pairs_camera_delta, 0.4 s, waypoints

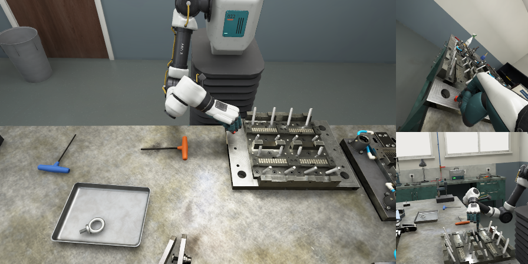R 120 -11 869, 26 69 68, 94 -2 -33, 0, tips 21 44 80, 17 47 124, 6 44 75, -10 40 66, -22 39 60. Camera 686, 5 -66 -75

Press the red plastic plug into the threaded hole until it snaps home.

position x=+1 y=+1 z=+2 thumb thumb_x=+0 thumb_y=+0 thumb_z=+0 index index_x=+0 index_y=+1 index_z=+1 middle middle_x=+0 middle_y=+0 middle_z=+0 ring ring_x=+0 ring_y=+0 ring_z=+0 little little_x=+0 little_y=-1 little_z=+1
